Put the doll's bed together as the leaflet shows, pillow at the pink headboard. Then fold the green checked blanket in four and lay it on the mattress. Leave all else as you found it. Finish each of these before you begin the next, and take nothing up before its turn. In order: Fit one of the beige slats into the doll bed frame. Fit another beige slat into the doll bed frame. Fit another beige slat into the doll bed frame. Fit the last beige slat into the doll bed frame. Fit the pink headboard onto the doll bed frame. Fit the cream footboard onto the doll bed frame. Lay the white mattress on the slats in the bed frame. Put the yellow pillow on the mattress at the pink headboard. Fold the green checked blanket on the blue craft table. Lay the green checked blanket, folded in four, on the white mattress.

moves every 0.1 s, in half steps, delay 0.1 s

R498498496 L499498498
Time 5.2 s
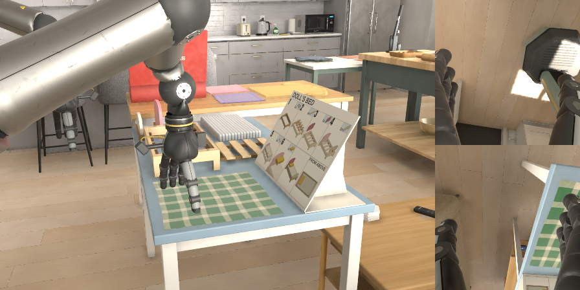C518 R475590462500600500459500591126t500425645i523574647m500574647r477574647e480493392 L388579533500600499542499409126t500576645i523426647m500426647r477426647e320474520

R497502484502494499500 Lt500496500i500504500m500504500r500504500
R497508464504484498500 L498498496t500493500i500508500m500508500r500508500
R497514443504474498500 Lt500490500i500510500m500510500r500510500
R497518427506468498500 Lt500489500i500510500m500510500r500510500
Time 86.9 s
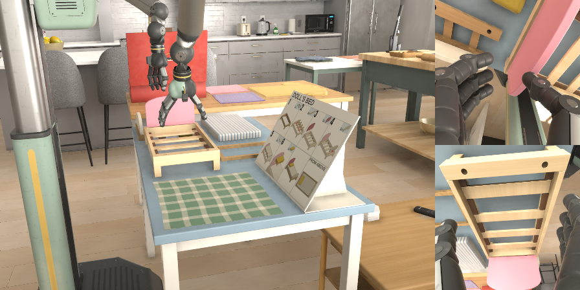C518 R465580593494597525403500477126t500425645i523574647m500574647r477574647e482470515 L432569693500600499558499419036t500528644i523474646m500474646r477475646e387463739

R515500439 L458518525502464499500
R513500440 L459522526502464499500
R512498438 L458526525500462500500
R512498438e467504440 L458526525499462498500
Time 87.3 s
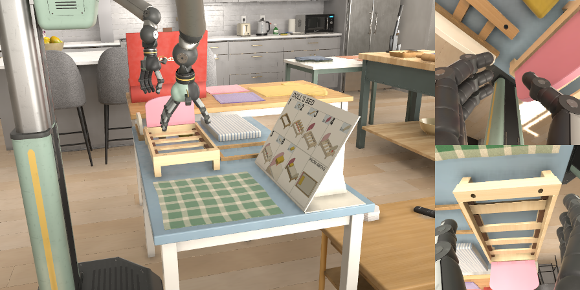C518 R468580580494597525403500477126t500425645i523574647m500574647r477574647e478468502 L423574699500600499579500439036t500528644i523474646m500474646r477475646e376463740

R511500441e466506441 L458526525501464497500
R512500438 L458526525502464499500
R515498439 L458528525500462500500
R514500442 L460528524499462498500
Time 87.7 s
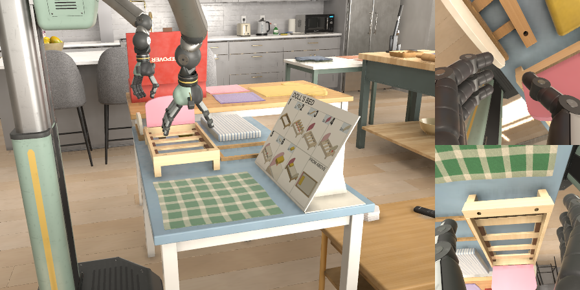C518 R471580567494597525403500477126t500425645i523574647m500574647r477574647e470467489 L415580704501600499593499463036t500528644i523474646m500474646r477475646e366464740

R513500440e463500455 L459528526501462497500
R513500440e458506453 L458526525502464499500
R512500438e460502458 L458526525500464500500
R512500442e468492466 L458526525499464498500
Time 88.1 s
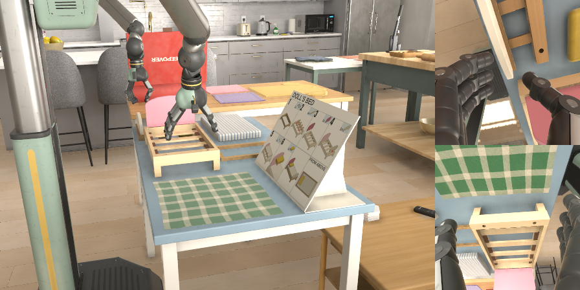C518 R474580554494597525403500477126t500425645i523574647m500574647r477574647e462467479 L406586710501600500600499491036t500528644i523474646m500474646r477475646e358463739

R511498450e473490473 L458526525501464497500
R508498457e479494481 L460526524502464499500
R505500467e485494487 L469520518500472500500
R505500476 L478514514500480500500
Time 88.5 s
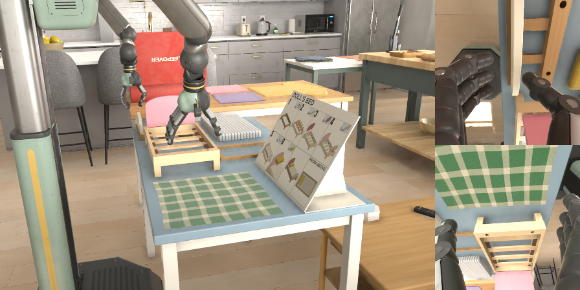C518 R476580543494597525403500477126t500425645i523574647m500574647r477574647e454465472 L397593716502600501598498520036t500528644i523474646m500474646r477474646e353462738

R503500488 L488506507
hold
R497498499 L497498499500500500500
R497498499
hold
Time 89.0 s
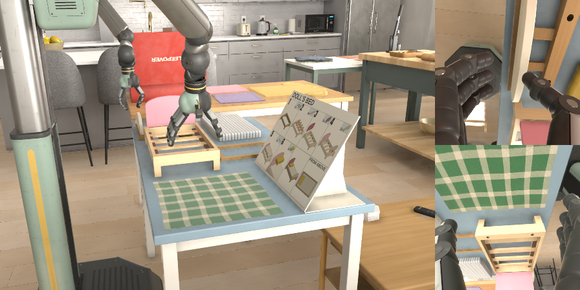C518 R477580541494597525403500477126t500425645i523574647m500574647r477574647e454465471 L396594717502600501597498524036t500528644i523474646m500474646r477474646e352462738

hold
hold
R497500499
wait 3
L520514502
L541530504
L537542504
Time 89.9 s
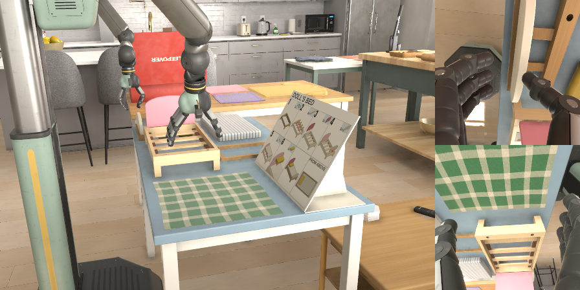C518 R477580541494597525403500477126t500425645i523574647m500574647r477574647e454465471 L397595717502600501597498524036t500528644i523474646m500474646r477474646e355463739

L521550504
L505550502
L497542499e525528498
L495522498
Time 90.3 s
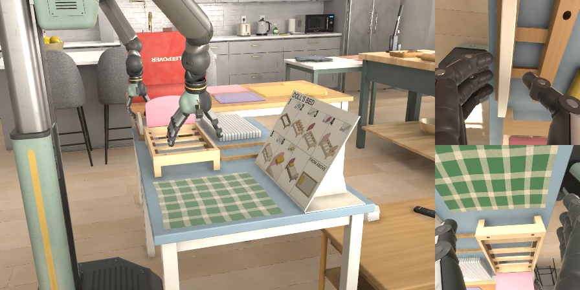C518 R477581541494597525403499477126t500425645i523574647m500574647r477574647e454465471 L403607718501600501597499524036t500528644i523474646m500474646r477474646e368470739

L495506498
hold
hold
Lt500499500i500501500m500501500r500501500
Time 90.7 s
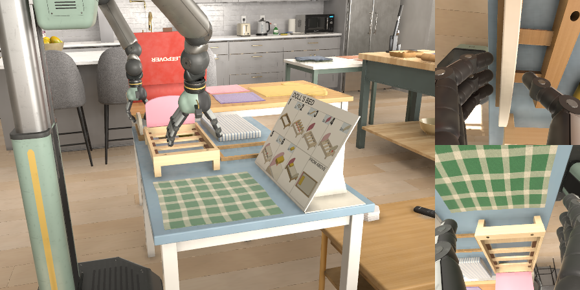C518 R477580541494597525403500477126t500425645i523574647m500574647r477574647e454465471 L403609718502600501597498524036t500528644i523474646m500474646r477474646e368471739

Lt500496500i500505500m500505500r500504500
hold
Lt500496500i500505500m500505500r500504500
Lt500496500i500505500m500505500r500504500
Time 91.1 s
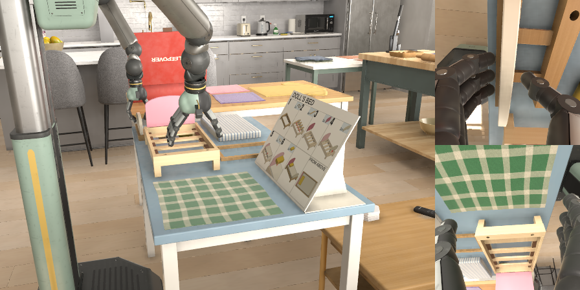C518 R477581541494597525403499477126t500425645i523574647m500574647r477574647e454465471 L403609718502600501597498524030t500525644i523478646m500478646r477477646e368471739

Lt500496500i500505500m500504500r500504500
L500500500t500496500i500505500m500505500r500504500
Lt500496500i500505500m500505500r500504500
Lt500496500i500505500m500505500r500504500
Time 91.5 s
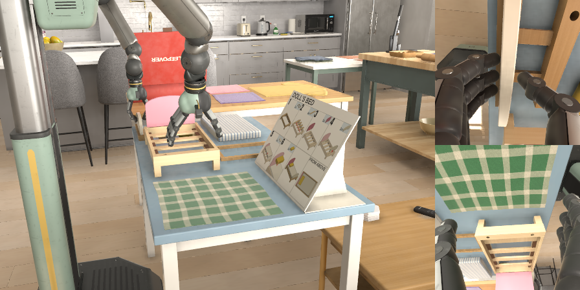C518 R477580541494597525403500477126t500425645i523574647m500574647r477574647e454465471 L403609718502600501597498524021t500521644i523483647m500483646r477482646e368471739

L497498499i500505500m500505500r500504500
Lt500496500i500505500m500505500r500504500
Lr500504500
Lt500501501i500500499m500500499r500504501
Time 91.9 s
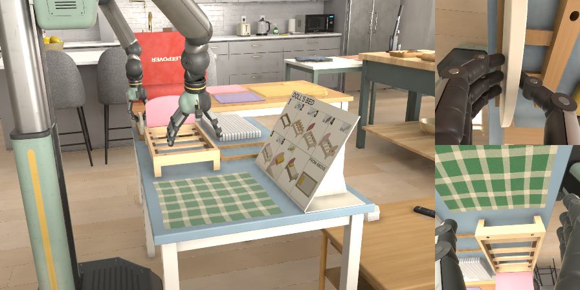C518 R477580541494597525403500477126t500425645i523574647m500574647r477574647e454465471 L403609718502600501597498524012t500518645i523488647m500488647r477487646e368471739

Lt500492497i500505498m500505498r500503499
Lt500481492i500511496m500510496r500507497
Lt500474486i500515494m500514494r500511494
L499494498r500511494
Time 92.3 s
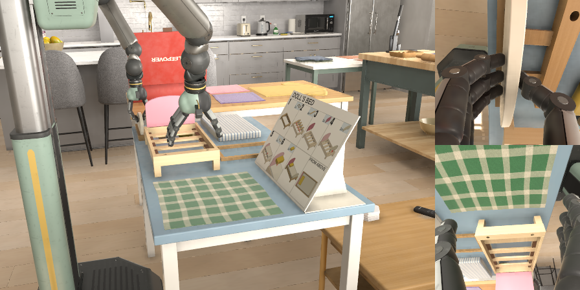C518 R477580541494597525403500477126t500425645i523574647m500574647r477574647e454465471 L403609718501600501597498524009t500516644i523489647m500489646r477489646e368471739

L499474498t500475487i500515493m500515494r500512494
L500452500t500476488
L500434500i500516493
L506422499
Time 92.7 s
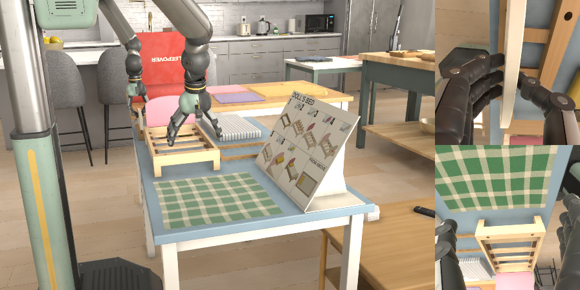C518 R477580541494597525403499477126t500425645i523574647m500574647r477574647e454465471 L403602718502600501597498524008t500515644i523489647m500489646r477489646e364468739

L522416499
L541414500500504500500
L553412501
L558410503500504500500
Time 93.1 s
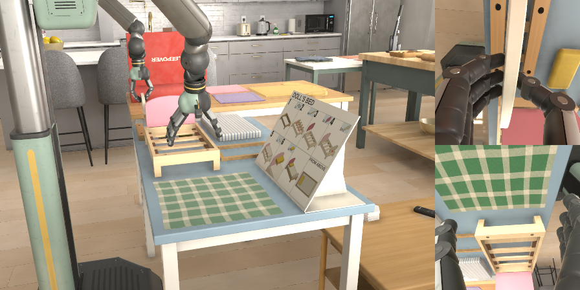C518 R477580541494597525403500477126t500425645i523574647m500574647r477574647e454465471 L409583718502600501597498523008t500515644i523489646m500489646r477489646e356461739

L560408502498506501500
L557410501
L557412495500504500500
L557418482500508500500
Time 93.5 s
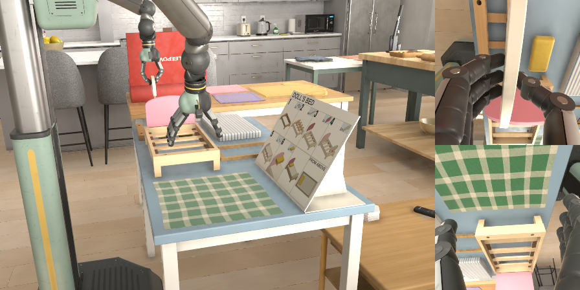C518 R477581541494597525403499477126t500425645i523574647m500574647r477574647e454465471 L422563719502600500598498520008t500515644i523490646m500489646r477489646e357459739

L553440455501518502500
L548462429501528502500
L541480408500532500500e587506504
L532492399500534500500e595502498
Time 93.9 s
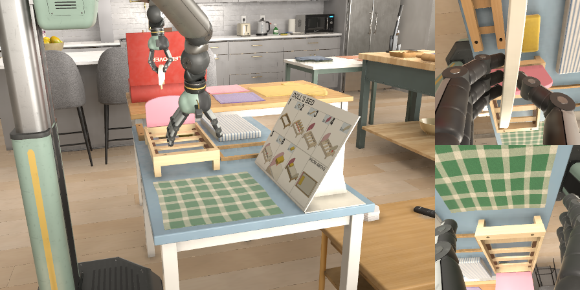C518 R477581541494597525403499477126t500425645i523574647m500574647r477574647e454465471 L434552708502600500600498504008t500515644i523490646m500489646r477489646e369460740

L531496397500534500500e605500491
L529498396498532501500e613488484
L531496395498532501500e623474473
Re503498503 L533496394500534500500e630462459
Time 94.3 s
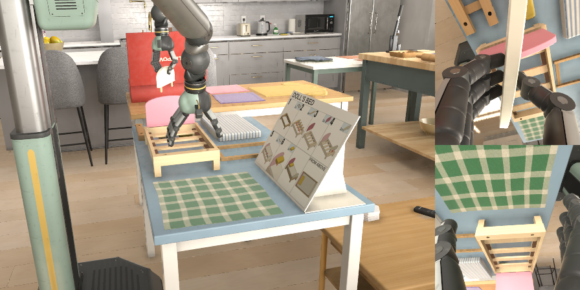C518 R477581541494597525403500477126t500425645i523574647m500574647r477574647e453465471 L441552685501600500598499479008t500515644i523489646m500489646r477489646e391460739

L531498397500534500500e628464444
L530500398500534500500e617482438
L527506397498534501500e610488428
L525514397498532501500e605488420
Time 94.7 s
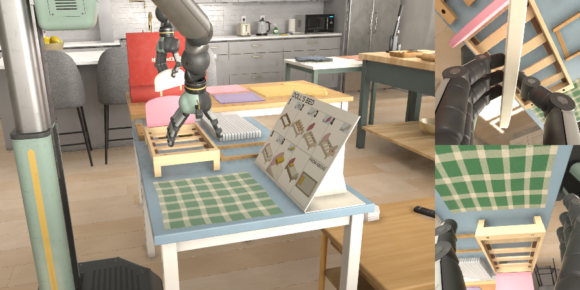C518 R477580541494597525403500477126t500425645i523574647m500574647r477574647e453465471 L449552659501600500587499451008t500515644i523490646m500489646r477489646e425452723

L525524402500532500500e596500415
L523532403500534500500e585518411
L521538404499534498500e573528412
L520540406499532498500e564532411
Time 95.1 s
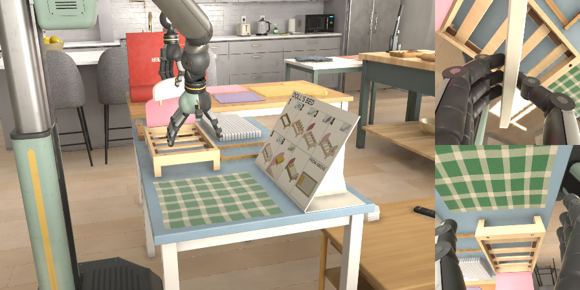C518 R477581541494597525403500477126t500425645i523574647m500574647r477574647e454465471 L454558640500600500574500433008t500515644i523490646m500489646r477489646e441453708

L520542406500532500500
L520542406500532500500
L518540407499532498500
L519540409497532499500
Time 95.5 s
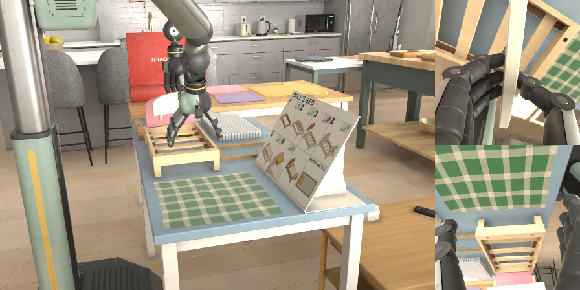C518 R477581541494597525403500477126t500425645i523574647m500574647r477574647e453465471 L459569617500600501553500415008t500515644i523489646m500489646r477489646e455463681

L519540409500532500500e520542406
L519540409500532500500e514540402
L519540413499530498500e508532407
L517540423499528498500e503526411
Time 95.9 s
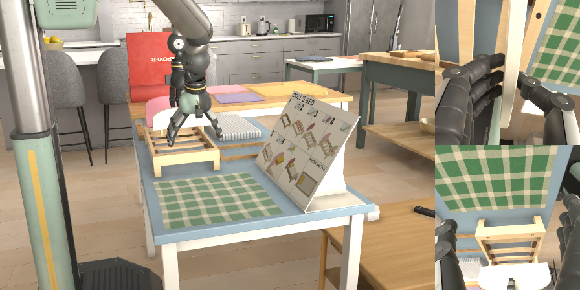C518 R477581541494597525403499477126t500425645i523574647m500574647r477574647e454465471 L464577599499600501534501406008t500515644i523490646m500489646r477489646e458469665

L509540450499518498500
R496498502499500498500 L503540477
L498524496
Lt500477488m500516493r500512495
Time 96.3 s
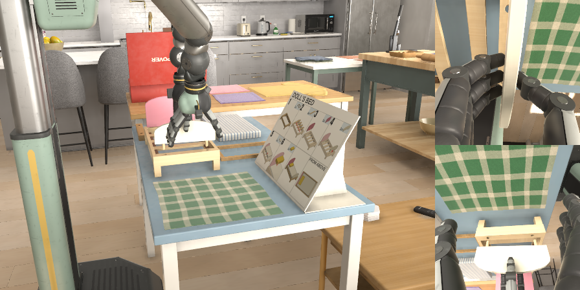C518 R477581541494597525403500477126t500425645i523574647m500574647r477574647e454465471 L466587589500600501523501403008t500515644i523490646m500489646r477489646e458476651

hold
R498498501 L498498501
L499498503
L497502508499500498500
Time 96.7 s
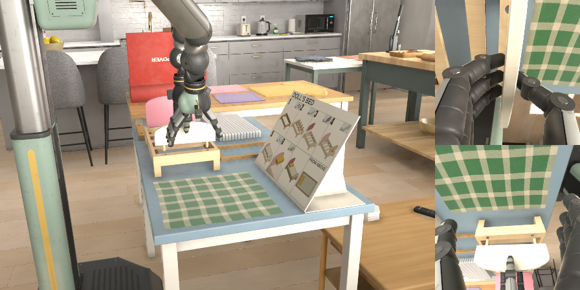C518 R477581541494597525403500477126t500425645i523574647m500574647r477574647e454465471 L466587589500600500523500403008t500515644i523490646m500489646r477489646e458476651

L497504514500498496500
L497510512
L496512506
L496508502
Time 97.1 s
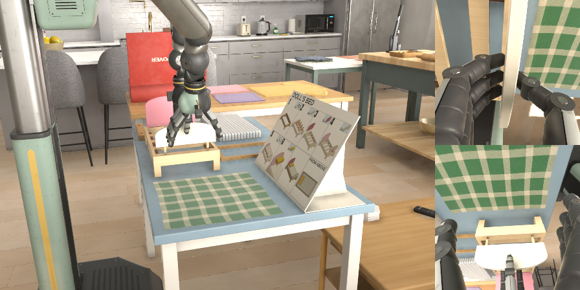C518 R477581541494597525403500477126t500425645i523574647m500574647r477574647e453465471 L466589591502600500524500403008t500515644i523490646m500489646r477489646e457477653

hold
hold
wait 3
L497498503
L498498505
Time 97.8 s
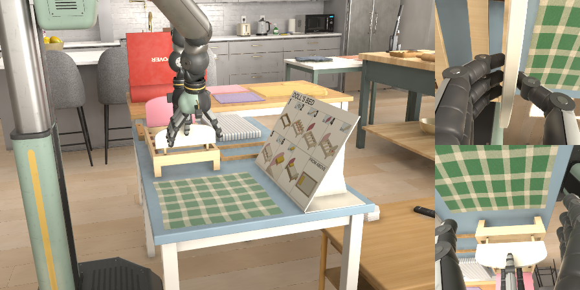C518 R477581541494597525403500477126t500425645i523574647m500574647r477574647e453465471 L466590591502600500524500403008t500515644i523490646m500489646r477489646e457477652

hold
hold
L496498502
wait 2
L497496497500498500500
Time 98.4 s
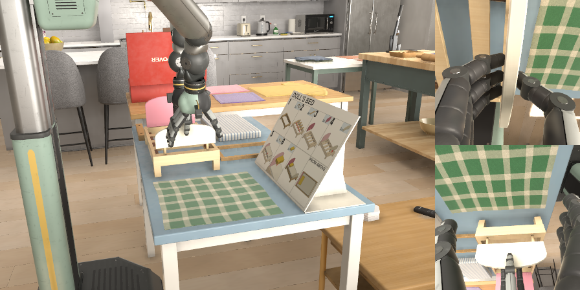C518 R477581541494597525403500477126t500425645i523574647m500574647r477574647e453465471 L466590591502600500524500403008t500515644i523490646m500489646r477489646e457477653

hold
L497496497
hold
hold
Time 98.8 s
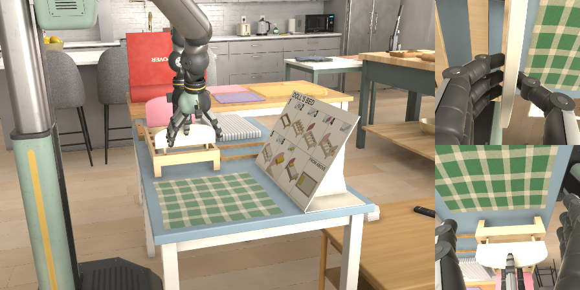C518 R477581541494597525403500477126t500425645i523574647m500574647r477574647e453465471 L465589590502600500525500403008t500515644i523490646m500489646r477489646e457477652

L497498503
hold
L499500503
L498504501
L496506502
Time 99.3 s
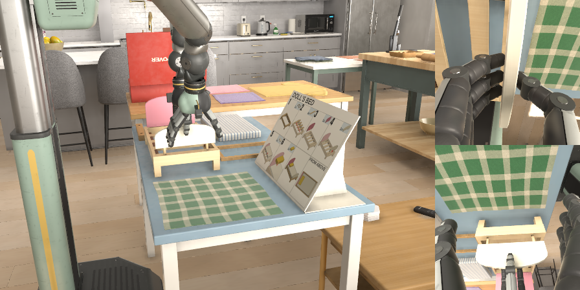C518 R477581541494597525403500477126t500425645i523574647m500574647r477574647e453465471 L466590591502600500525500403008t500515644i523490646m500489646r477489646e457478652

L498510501
L498514501
L496518502
L496522502
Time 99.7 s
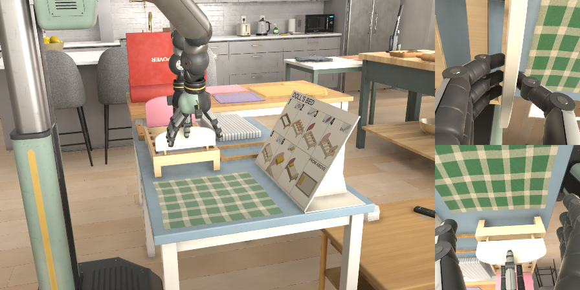C518 R477581541494597525403500477126t500425645i523574647m500574647r477574647e453465471 L465593590502600500525500403008t500515644i523490646m500489646r477489646e457480651

L499520503
hold
hold
hold
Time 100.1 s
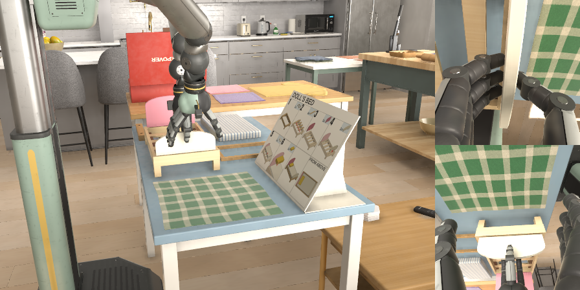C518 R477581541494597525403500477126t500425645i523574647m500574647r477574647e454465471 L466596590502600500525500403008t500515644i523490646m500489646r477489646e456482651

Lt500487494i500509496m500509496r500507497
Lt500499500i500501500m500501500r500501500
L496498502t500501500i500499500m500499500r500499500
L496496502
L498492501i500499500m500499500r500499500
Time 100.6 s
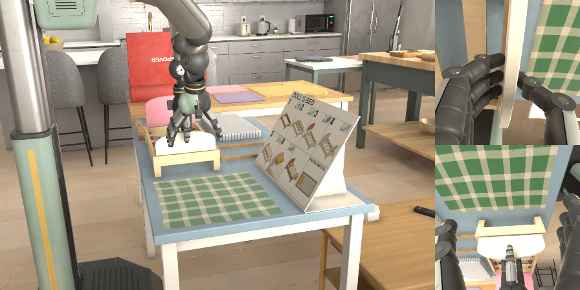C518 R477581541494597525403500477126t500425645i523574647m500574647r477574647e454465471 L465596590502600500525500403012t500517644i523488647m500488647r477487646e456481651

L498484501t500500499i500499500m500499500r500499500
L496464502t500504500i500496500m500496500r500495500
R496494506 L497450503t500510500i500489499m500489499r500491500
R490480526499502498500 L499446503t500513501i500487500m500487500r500488500
